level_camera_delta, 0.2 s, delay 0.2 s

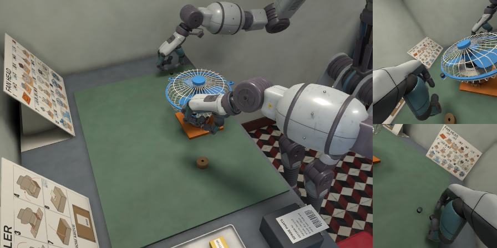R -86 812 1252, 1 100 -1, -92 1 -39, 16, tips 24 33 133, 26 84 135, 8 54 93. L 25 687 727, -19 98 9, 89 21 -41, 11, tips 24 -36 134, 26 -80 136, 9 -54 92. Base. Camera 844, -1 68 73, 100 2 0

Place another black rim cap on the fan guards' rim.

R499524500500500501499t500500500i500500500m500500500 L500498500500500500499t500500500i500500500m500500500 B500500500
